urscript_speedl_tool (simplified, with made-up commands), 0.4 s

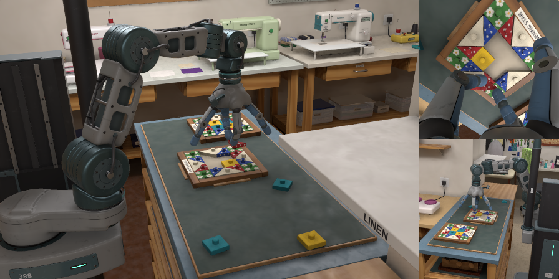R 44 462 1110, 1 100 0, -28 0 96, 21, tips 0 -18 157, 107 0 151, 0 22 157, -108 0 150. Base. Camera 547, -1 39 92, 100 4 0

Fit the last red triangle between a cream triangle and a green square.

speedl(in_tool([0.148, 0.072, 0.016, 0.00, 0.00, 0.00]), a=5)
rq_move(246)
set_thumb([0.000, 0.000, 0.000])
set_index([0.000, 0.000, 0.000])
set_middle([0.000, 0.000, 0.000])
set_ring([0.000, 0.000, 0.000])
set_base([0.000, 0.000, 0.000])
